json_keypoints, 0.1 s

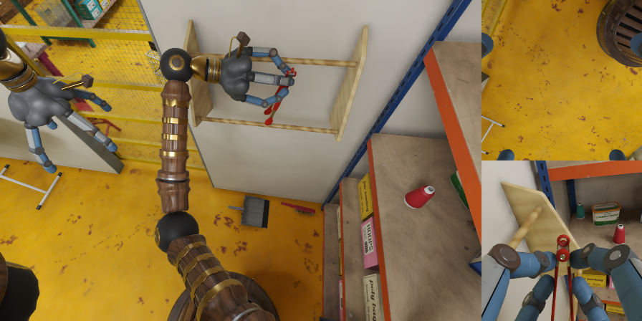R 717 -96 365, 33 -90 -29, -63 2 -78, 28, tips 0 -20 177, 23 1 178, 1 28 177, -24 -1 177. L 452 419 321, 0 0 -100, -13 -99 0, 195, tips 0 110 179, 110 0 179, 0 -110 179, -110 0 179. Camera 196 -144 811, 48 19 -86, 26 -96 -7
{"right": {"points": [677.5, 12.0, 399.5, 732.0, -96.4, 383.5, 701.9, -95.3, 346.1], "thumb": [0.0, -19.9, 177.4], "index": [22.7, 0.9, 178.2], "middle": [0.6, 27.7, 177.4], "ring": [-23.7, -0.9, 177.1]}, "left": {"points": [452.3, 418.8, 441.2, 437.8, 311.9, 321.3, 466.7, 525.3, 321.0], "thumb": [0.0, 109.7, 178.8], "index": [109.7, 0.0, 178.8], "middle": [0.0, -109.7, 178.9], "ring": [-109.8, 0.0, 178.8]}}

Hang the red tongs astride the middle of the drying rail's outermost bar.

{"right": {"points": [680.1, 13.9, 391.7, 729.8, -94.1, 368.6, 708.4, -93.1, 342.5], "thumb": [1.0, -16.5, 175.5], "index": [14.2, -4.1, 173.7], "middle": [-2.4, 27.2, 176.9], "ring": [-21.2, 1.1, 175.6]}, "left": {"points": [452.2, 419.0, 441.1, 437.7, 312.1, 321.3, 466.6, 525.5, 321.0]}}
